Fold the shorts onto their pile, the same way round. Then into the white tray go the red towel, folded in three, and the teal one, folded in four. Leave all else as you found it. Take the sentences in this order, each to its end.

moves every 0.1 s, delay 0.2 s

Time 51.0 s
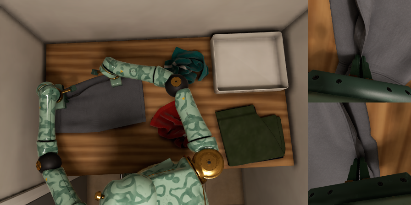C582 R451801319500600501476499597005e522730292 L389801292500600500517500401010e394750215

hold
L506495498502501499506
hold
hold
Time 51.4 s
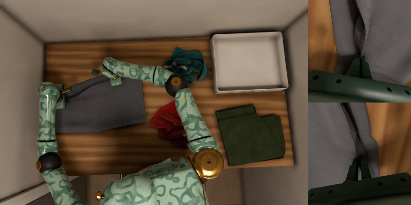C582 R452801319500600501476499597009e522730292 L389801292499600500517500402004e394750215

hold
R500500493500498500495 L506496497501501500495
hold
hold
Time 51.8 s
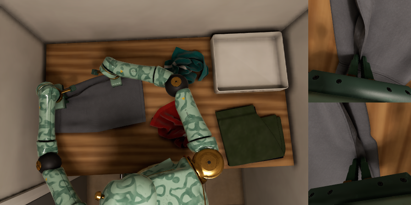C582 R451801319500600501475499597005e522730292 L389801292500600500517500402009e394750215

L506495498
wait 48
R501497495 L506493499501502500500
R500495496 L507490501
R500493498 L507486505500502500500
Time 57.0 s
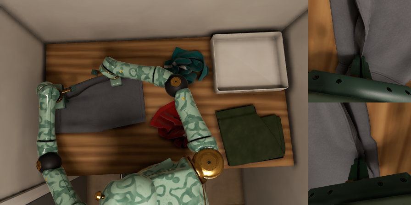C582 R451801319500600501475499597003e522730292 L389800292500600500517500401003e394749215

R499492498 L508484507499502499500
R499493499499498500500 L509485509499502499500
R499495498499497500500 L509489505499502499500
R499497497 L509492500499502500500
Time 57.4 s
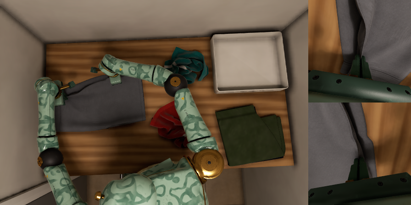C582 R451798321500600501476499597003e521729292 L389797296501600497517497401003e396746219

R498499495500497501500 L509493495
R498500493
hold
hold
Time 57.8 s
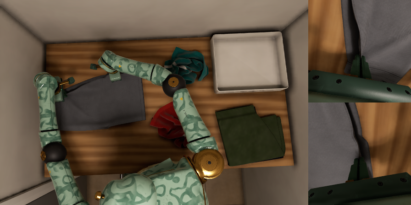C582 R451797325500600500475500597003e519728291 L388796298501600493517493402003e402740225

hold
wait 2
L513491499505503500500
R498500488500496500500 L511492500507503501500
R497501490 L510494503509503501500
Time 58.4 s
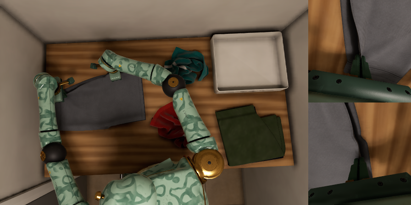C582 R451798325500600501476499597003e519728291 L388797298501600493517493402003e401741225

R497502490499496500500 L508495506511503501500
R497503490499495500500 L510494509512503501500
R497502489 L510494509512503502500
R496501487 L510493507510503501500
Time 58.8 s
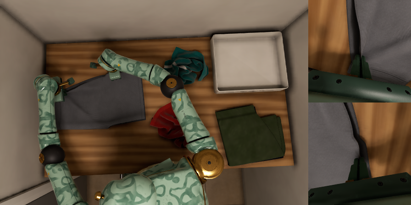C582 R450798326501600500475500597003e517728290 L387798301500600503517503401003e399743222

L510493505508503501500
R497500485
L510492500
hold
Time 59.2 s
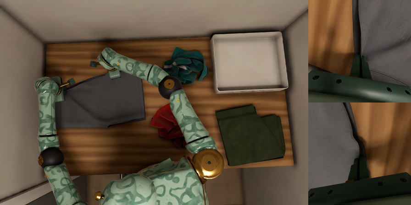C582 R450799328501600500475500597003e516729290 L387798304498599513516513402003e397745220

R497499482
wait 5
R497499482499494501500
L512491500
hold
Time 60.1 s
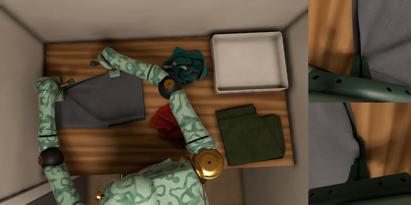C582 R450799328501600500475500597003e515729290 L387799304498599513517513402003e397746220

hold
R496499482500495501509 L512490500503503500509
R496499483500495501535 L512490501504503500535
R496498484 L512489502
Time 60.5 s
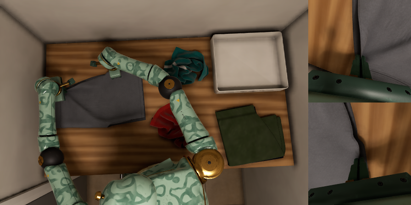C582 R450799328500600500475500597011e516729290 L387799304498599513517513402012e397745220

R497497484499495500513 L511489501504503500512
R497495483500495501500 L511487501504503500500
R496493482501495501500 L511486499505502501500
R495487483502495501500 L512480498
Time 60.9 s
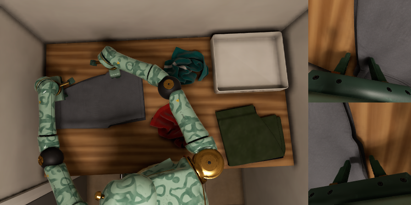C582 R450799329500600500475500597051e515729289 L387798305498599514517514402050e397745220

R494482483503495501500 L513477497504502500500
R494482483 L513477498504502500500
R495486483501496501500 L511481498
R496492484 L509486498
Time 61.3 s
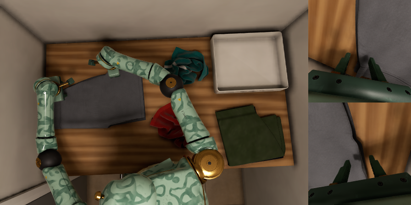C582 R449792329499600504475496597051e517725291 L388792304497598517517518403050e395745218

hold
R498500485500496500500
hold
hold
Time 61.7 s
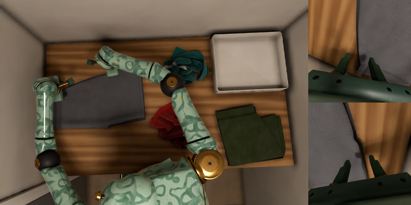C582 R448790328499600505475495597051e517724291 L388790304497598518517518403050e394745218

R496500485500494500500 L510496494502504501500
R493500484501491499500 L514497488501507501500
R489499482502487498500 L517498481500510502500
R487499480502485498500 L522497478501513503500
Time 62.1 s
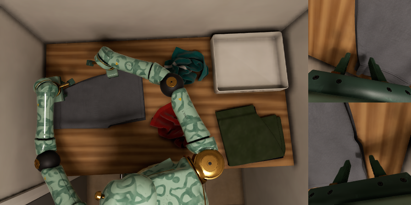C582 R448790328499600505473495596051e517724291 L390790303496598518514519403050e394746217

R485499479503482497500 L526496475501517504500
R485499479503481497500 L527497474500518504500
R484499478503480497500 L525499473500519504500
R485499478503480497500 L524499475500519504503
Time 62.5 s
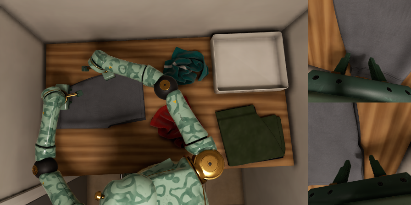C582 R443790326502600510457492590051e511723288 L398789295495598520493520402050e390751210

R487500479504480497500 L523499476500519504500e504509497
R488500479504480497500 L523499477499519504500e505509498
R489501479503481496500 L522499478499518504500
R490501479503481496503 L521500479500518504500
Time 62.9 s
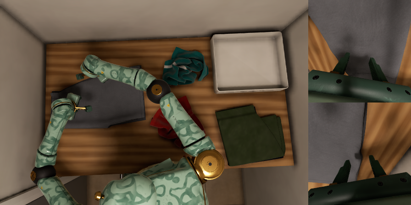C582 R436789324504599516435490575051e503722283 L408789284495597522462519409053e386755202

R491500478503480497500 L519499480500519504500
R492500479503480497500 L518499481500519504500
R492501480503481497500 L517499483500519504500
R493501481503481497500 L516500484500518505500
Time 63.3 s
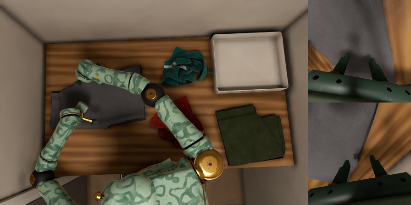C582 R432789323505597522420491559054e498721280 L416789276496597524438516423053e384757199

R495501481503481496500 L515499486500518505500
R496501482503481496500 L515499487500519504500e507509502
R496501482503481497500 L513499488500519504500e508510502
R496501483503481497500 L512500489500518504500
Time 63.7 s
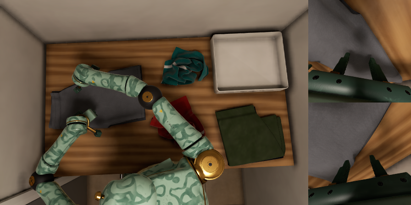C582 R429789322505596528409493540054e496721278 L422789270496597526419512443053e384758197

R497501485503481497500 L511500491500518505500
R497501484503481497500 L510499492500519505500
R499501486503482496500 L509499493500518504500
R499502487503482496500 L508499494500518504503
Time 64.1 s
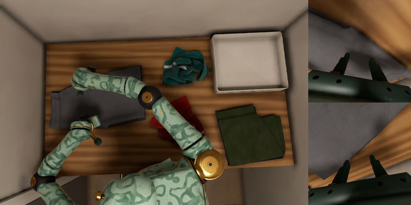C582 R427788322502594533402495521054e496720278 L426789267497596527407507464053e384759196

R500502488503483497500 L506500496500518504500
R501503489503485497500 L505502498500516504500
R502513489501490498500 L505512499501509503500e513517499
R502525488 L504523498500503501500e517524495
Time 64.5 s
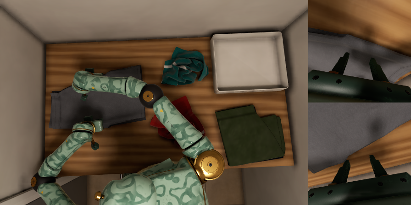C582 R426788322499592538400499499054e498719279 L428789265498596528401501490056e385760195

R503530487499497500500 L503529498
R504528488 L502527499500500500500
R503520488 L501520499
R502512488 L501511498501500500497
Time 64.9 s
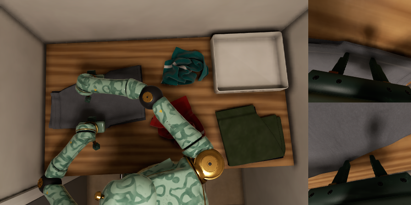C582 R426799322498592539400500495054e497726279 L429800265499596528400500495056e390769191

R501506487 L501506498500500500509
L501507499
hold
hold
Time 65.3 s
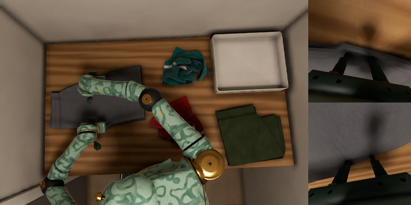C582 R426802322498592539400500495054e496728278 L429801265499596529400500496055e390770190

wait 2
R502504487499497500490 L501506498499500500490
R502504487499497500490 L501505498499500500490
R501504487499497500490 L501505499499499500490
L501505499500499500490
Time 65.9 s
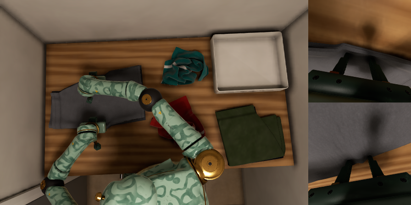C582 R426802322499592540400501495044e496728278 L429801265499596529400500496046e390770190

hold
L500505498499500500497
hold
R500504486498496500490 L500505499499500500490
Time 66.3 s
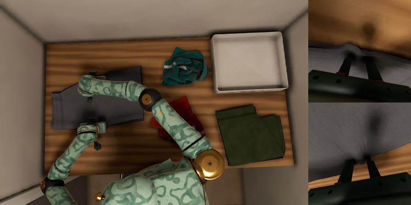C582 R427802322499592540400501495035e496728277 L429801265499596529400500495035e390770190

hold
L501504499
R501503486499497501500
R501503486499497501490 L501504499499500500490
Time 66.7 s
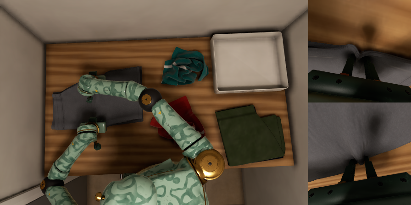C582 R426802322499592539400501495026e496728277 L429801265499596529400500495027e390770190

L501504498499500500490
L501504498499500500495
hold
hold
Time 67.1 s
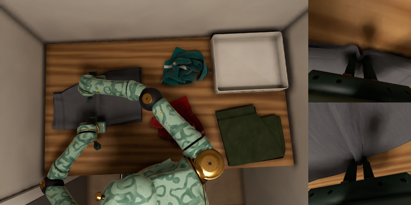C582 R426802322498592539400500495017e497727278 L429801265499596529400500495019e390770190

hold
R501504486499497500492 L501505498500500500491
R501503486499497500492 L501505498500500500491
R501503486499497499495 L501504498499500500494
R501504486499497499495 L501505498499500500494
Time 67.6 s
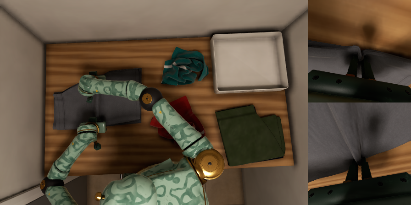C582 R426802322498592540400500495010e497728278 L429801265498596529400500495012e390770190

L501505498499500500495
L501505498499500500495
L501505498499500500495
hold
hold
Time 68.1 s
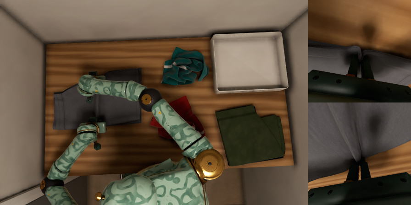C582 R426802322498592540400500495008e496728277 L429801265498596529400500495010e390770190

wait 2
R502499486 L502501498
R502495486 L502496498
R502488486 L502489497
R502481486e493504493 L502482496
R502478487 L503478497
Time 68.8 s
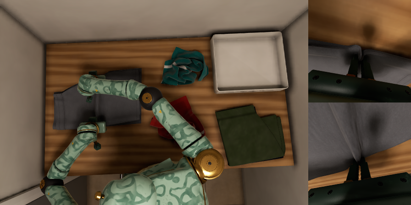C582 R426800322498592539400500495008e497727278 L429800265498596529400500495010e390769191

R503481487499497500500 L503479498
R502484488 L502483498
R501489488 L502488497
L502493498
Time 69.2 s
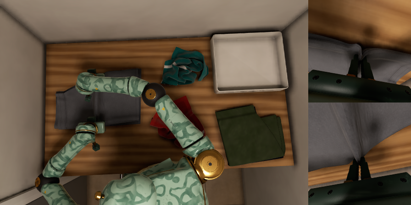C582 R427791322498592539400500495008e500722281 L430792265498596529400500496009e387764194

hold
hold
hold
hold
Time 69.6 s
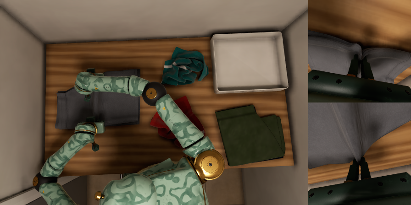C582 R427789322498592539400500495008e500720281 L430789265498596528400500496009e386761195

R502497491 L501496499
R503493492500499500500 L502492499
R503488493 L502487500
R504485493500499500500 L502483501500501500500
R504483494 L502480502e503493512
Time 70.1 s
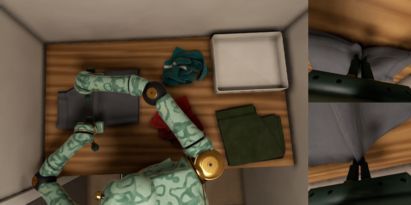C582 R427787322498592539400500495008e501719282 L430787265498596529400500495009e385760196

R505483495499500499500 L502481501499501500500
R504483494 L502481501499502500500
R504483494500499500500 L502481502
R504487493500499500500 L502485501
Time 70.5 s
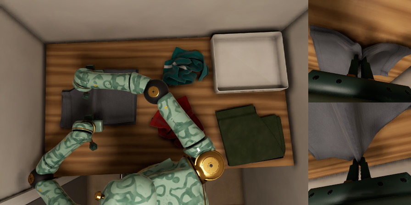C582 R429778323499592539400500498008e502713282 L430779266499596528400500498009e383753201

R503492493 L502490500
R502497493 L502494499
hold
hold
